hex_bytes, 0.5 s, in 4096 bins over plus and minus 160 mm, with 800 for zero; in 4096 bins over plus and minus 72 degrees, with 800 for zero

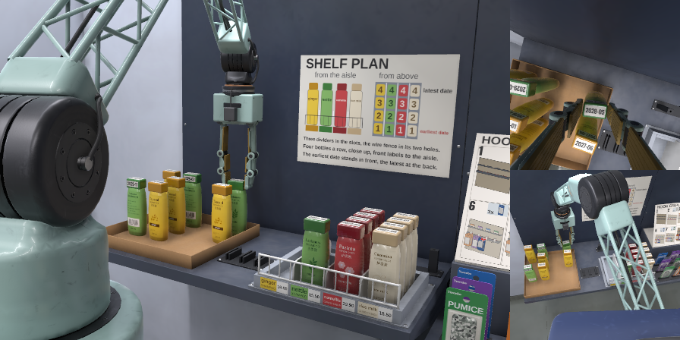R -45 286 1406, 0 100 0, 92 0 -38, 56. Base. Camera 453, 0 18 98, 100 -2 0

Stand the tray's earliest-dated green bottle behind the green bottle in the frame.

8017FF7FF8007FD800C13800800800
